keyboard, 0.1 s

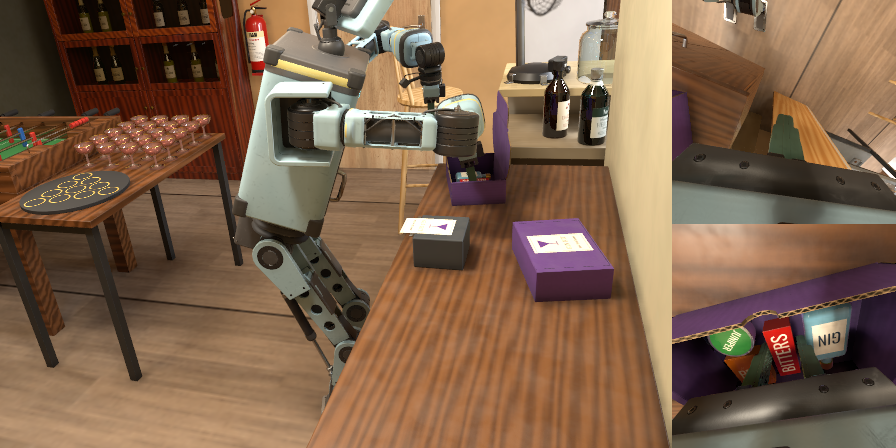R 327 655 1573, 20 98 -2, 10 0 99, 35. L 255 551 1882, 0 100 7, 9 -7 99, 0. Base. Camera 675, -4 43 90, 100 10 0

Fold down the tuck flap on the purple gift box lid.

R> r16 L> d20 r6 s16 k4 j1
